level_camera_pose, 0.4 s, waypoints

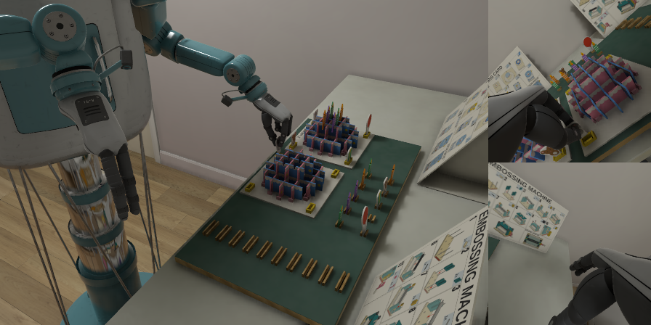R -194 381 504, 0 100 0, 48 0 -88, 96, tips 15 -12 123, 21 106 124, 4 106 125. L 78 631 1018, 8 100 -4, -89 9 44, 0, tips 15 -40 124, 16 -53 125, 7 -45 63. Base. Camera 710, -1 56 83, 100 3 0
R452595376500600500548500412096t500500500i500500500m500500500 L520658505508600496411509544000t500500500i500500500m500500500 B500500500

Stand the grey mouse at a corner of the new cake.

L520658504508600496410509543000t501491496i502510496
